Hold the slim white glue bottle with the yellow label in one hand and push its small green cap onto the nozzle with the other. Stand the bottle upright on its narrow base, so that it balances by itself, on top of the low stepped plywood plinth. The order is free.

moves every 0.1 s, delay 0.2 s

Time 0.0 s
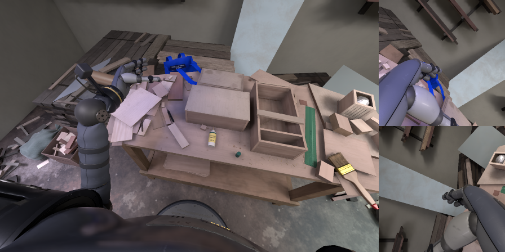C555 R591516341471502596588540526096t515488623i521606624m504606625r487607622l472604602e627508225 L467573358586510550550498414096t515512623i521394624m504394625r487393622l472396602e427629260

hold
R501500500
R505501498499501500500
R512502496499502501500
R519504494498504501500e504508490
R526507492497505501500e504510487
R530510489496505503500e507516484
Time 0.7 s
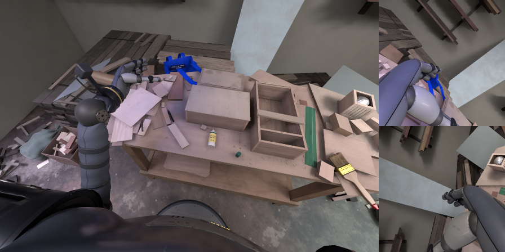C555 R594516341472502596588541525096t515488623i521606624m504606625r487607622l472604602e628510224 L467573358586510550550498414096t515512623i521394624m504394625r487393622l472396602e427629260

R533514487495505504500e508521483
R533519487493505505500e509525484
R531525487492504506500e509530486
R526530489492501506500e509534488
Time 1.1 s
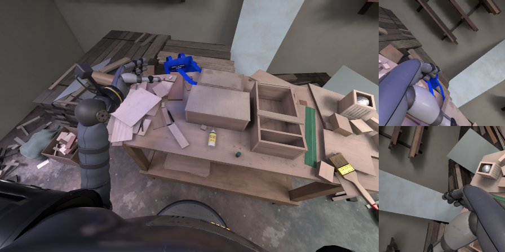C555 R609522335480508598588546514096t515488623i521606624m504606625r487607622l472604602e632520215 L467573358586510550550498414096t515512623i521394624m504394625r487393622l472396602e427630260

R519534492491498507500e508535493
R510537495490496508500e508537498
R499539499490492509500e507539504
R487539504490488509500e506539510
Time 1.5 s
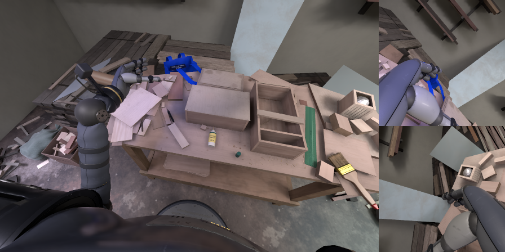C555 R619536331478519596582557508096t515488623i521606624m504606625r487607622l472604602e636536212 L467573358586510550550498414096t515512623i521394624m504394625r487393622l472396602e427630260

R476536508491485507500e505538517
R466534510491482506500e503534523 Le500500500
R457529512492479505500e502529527
R449523513493476503500e500526535
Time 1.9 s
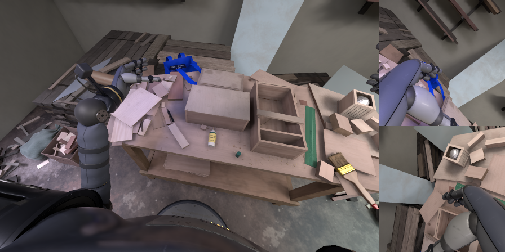C555 R613552332461527588574566513096t515488623i521606624m504606625r487607622l472604602e638550216 L467574358586510550550498414096t515512623i521394624m504394625r487393622l472396602e427630260

R446518512494476501500e499520535
R447514508496476500500e497513533
R449509505497477499500e496509532
R453506503497479498500e496505531
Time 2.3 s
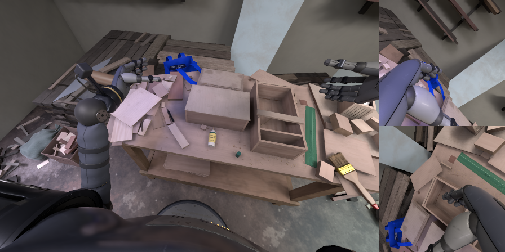C555 R588563337430533563562572531096t515488623i521606624m504606625r487607622l472604602e637561234 L467573358586510550550498414096t515512623i521394624m504394625r487393622l472396602e427629260

R458505501498481497500e494502530
R464503499499483497500e495500524
R471502498499486498500e495498520
R479501498499490498500e496499516
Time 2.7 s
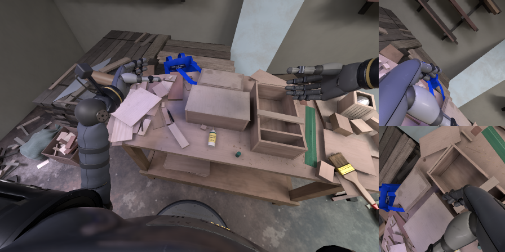C555 R570566337416537540554572545096t515488623i521606624m504606625r487607622l472604602e636563244 L467573358586510550550498414096t515512623i521394624m504394625r487393622l472396602e427630260

R487501498499494498500e498498509
R494500499500497499500
hold
hold
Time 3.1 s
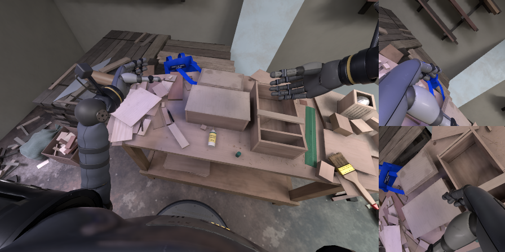C555 R559567336412541525548571552096t515488623i521606624m504606625r487607622l472604602e634562251 L467573358586510550550498414096t515512623i521394624m504394625r487393622l472396602e427629260

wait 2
Ri499500500m500495500r500499500
Ri497500500m500471496r500482501l500495503
Ri495500500m501446477r501452490l503467506
Ri495500500m502447460r502438461l507440489
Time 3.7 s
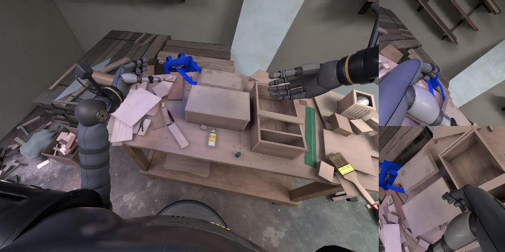C555 R559567336412541525548571552096t515488623i521606624m504603625r487606622l472604602e634562251 L467574358586510550550498414096t515512623i521394624m504394625r487393622l472396602e427630260

Rm502469455r502456449l507443460
Rm501490471r501482461l502470455
Rr501498481l500494469
Rl501501489
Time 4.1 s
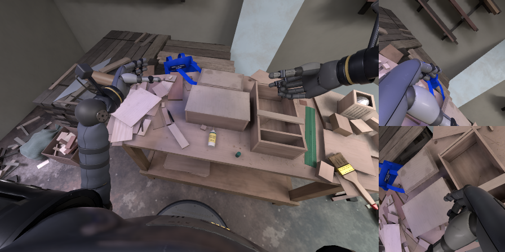C555 R559567336412541525548571552072t515488623i515605624m506545587r489542587l478544592e634562251 L467574358586510550550498414096t515512623i521394624m504394625r487393622l472396602e427630260

Rr500500495l501501496
Rr500500498l501500498
Rl500500499
Rr500500499
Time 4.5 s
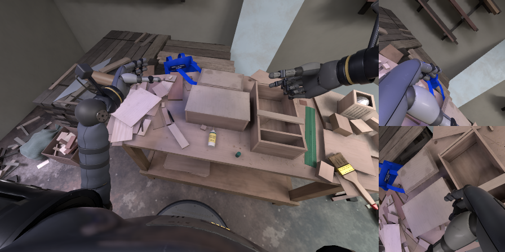C555 R559567336412541525548571552072t515488623i515605624m506544575r490540567l479539560e634562251 L467574358586510550550498414096t515512623i521394624m504394625r487393622l472396602e427630260

hold
Li499500500m500510500r500504501
Li497500500m500534493r500524499l501512505
Li495500500m501555471r501558481l505543504
Li495500500m502549457r502559455l507563480
Lm502527462r502538451l505550456
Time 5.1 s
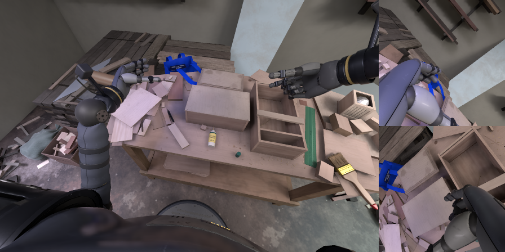C555 R559567336412541525548571552072t515488623i515605624m506544575r490540566l478539560e634562251 L467574358586510550550498414085t515512623i518395624m505430617r487423620l474412608e427630260

Lm501508480r502511468l503522458
Lm501503492
Lm500500494
Lr500500498l501500498
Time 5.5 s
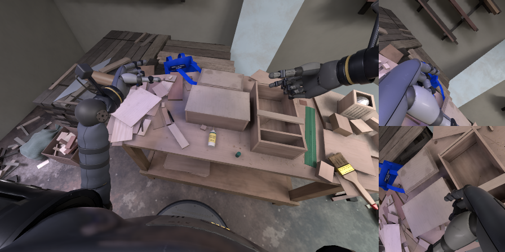C555 R559567336412541525548571552072t515488623i515605624m506544575r490540566l478539560e634562251 L467574358586510550550498414072t515512623i515395624m506456579r490460572l479462565e427630260

Lr500499495l500499496
Lr500500498l500500498
Lr500500498l500500498
Lr500500499l500500499
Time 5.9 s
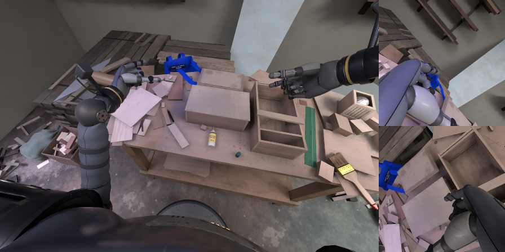C555 R559567336412541525548571552072t515488623i515605624m506544575r490540566l478539560e634562251 L467574358586510550550498414072t515512623i515395624m506456574r490460567l479461560e427630260

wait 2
R498501500t500501500i500498501 L500500500501500501500t500499500i500502501
R489504500t500509502i500485502 L502500502503503504500t500491502i500515502
R481507500t500512501i500483501 L505500505506507509500t500488501i500517501
R485506501t500515501i500487500 L508500507510509514500t500485501i500513500
Rt500511500i500490500 L511500507512511517500t500489500i500509500
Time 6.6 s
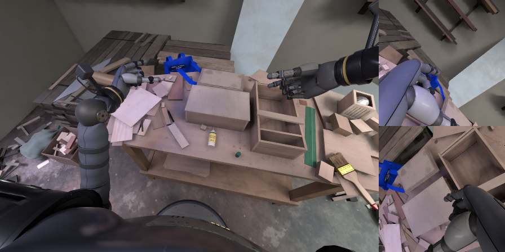C555 R557567336412541525548571553067t515490624i515601625m506544575r490540566l478539560e633562253 L467574359587511549549501413067t515510624i515399625m506456574r490460566l479461559e425629261

Rt500511500i500489500 L515500503513513518500t500493500i500501500
Rt500512500i500494500 L519500500514514519500t500490500i501514499m500500499r500500499l500500499
Rt500510500i500495500 L521500498515514519500t500498500i500502500m500501500l500500501
Rt500503500i500495500m500500499 L522500496514513519500t500493500i500507500m500501500l501500500
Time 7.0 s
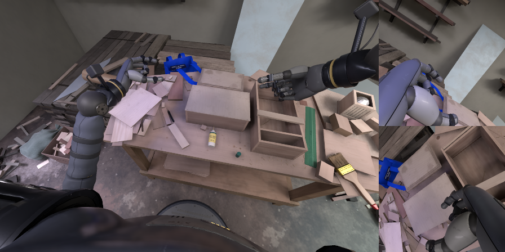C555 R554569336412541525548571552039t515508625i515581625m506544575r490540566l478539560e632563255 L474574361589528535527530408043t515494625i515415625m506456574r490460566l479461559e407621268

Rt501515498i502480497m500500497r500501498l500501498 L525501492514513520500t500500499i500495501m500500501l500500501
Rt500499500i500498500m501500500r500501500l501500500 L527502489514513520500i500497500
Rt500499500i500505500m500500501r500500501 L528502487514514519500t500502500
Rl500500501 L529503485514514519500
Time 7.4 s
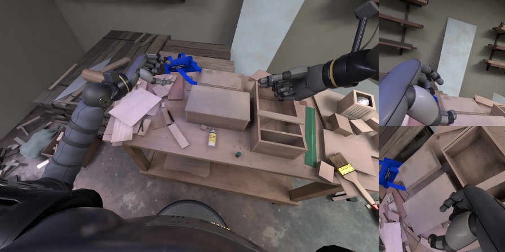C555 R554569336412541525548571552027t515517624i516573625m506544573r490540566l478539559e633563255 L483575358585545526500550414034t515488624i515421626m506457574r490460566l479461560e399613275

Ri499504500 L529505483514514519500
L530506481514514519500
L530507480514513519500
L529509479514513520500
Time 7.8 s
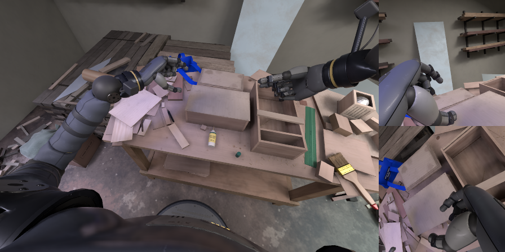C555 R554569336412541525548571552030t515516624i515577625m506544574r490540566l478539560e633563255 L496578351572566521462563432038t515490624i515417625m506456575r490460566l478461560e395603288

L528511478514514520500
L526512478514514519500
L525514477514514519500
L523516477514513519500
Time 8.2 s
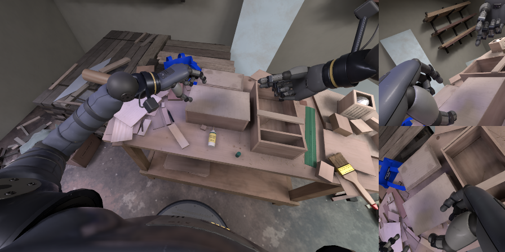C555 R554569336412541525548571552030t515516624i515577625m506544574r490540566l478539560e632563255 L508583342555580524432559457038t515490624i515417625m506456575r490460566l478461560e400598298

L520519477514513519500
L518522477513513520500
L515524478513514520500
L512526479514514519500
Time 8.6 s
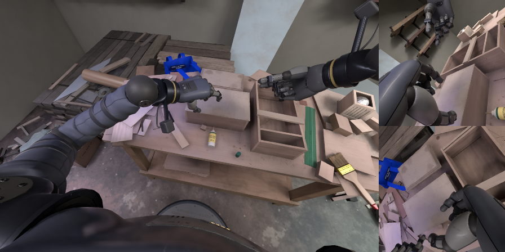C555 R554569336412541525548571552030t515516624i515577625m506544574r490540566l478539560e632563255 L517592332535587533411542484038t515490624i515417625m506456575r490460566l478461560e409596307

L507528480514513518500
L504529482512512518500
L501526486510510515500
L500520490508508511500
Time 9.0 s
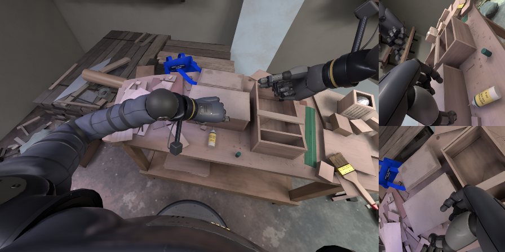C555 R554569336412541525548571552030t515516624i515577625m506544574r490540566l478539560e632563255 L521604324518587546402515509038t515490624i515417625m506456575r490460566l478461560e416595312

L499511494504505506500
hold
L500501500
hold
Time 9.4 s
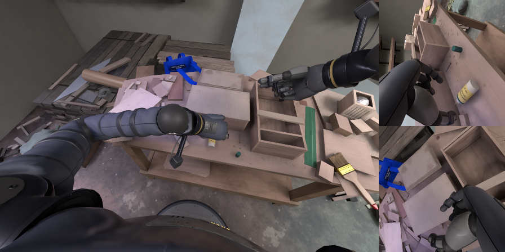C555 R554569336412541525548571552030t515516624i515577625m506544574r490540566l478539560e632563255 L520611320511584553402500520038t515490624i515417625m506456575r490460566l478461560e418595313

L500501499t500495500i500504500
L499507494t500494500i500505500
L499515489i500505500
L498520487t500496500i500505500
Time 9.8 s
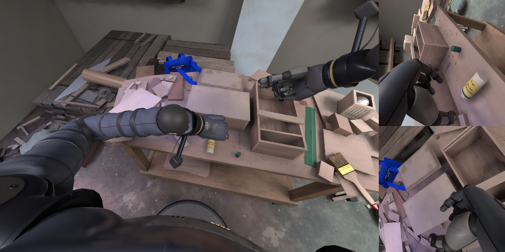C555 R554569336412541525548571552030t515516624i515577625m506544574r490540566l478539560e632563255 L520611320511584553402500520035t515488624i515419625m506456575r490460566l478461560e418596312

L498522488t500497500i500505500
L499521491t500497500i500505500
L499517494t500496500i500505500
L499513497t500496500i500505500
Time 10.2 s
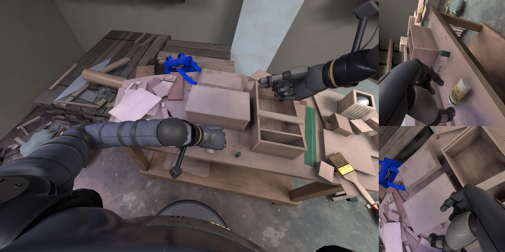C555 R554569336412541525548571552030t515516624i515577625m506544574r490540566l478539560e633563255 L520620315511584553402500520027t515483624i515425625m506456575r490460566l478461560e416601307

L500510499t500496500i500505500
L500506499t500496500i500505500
Lt500496500i500505500
Lt501495500i500506500
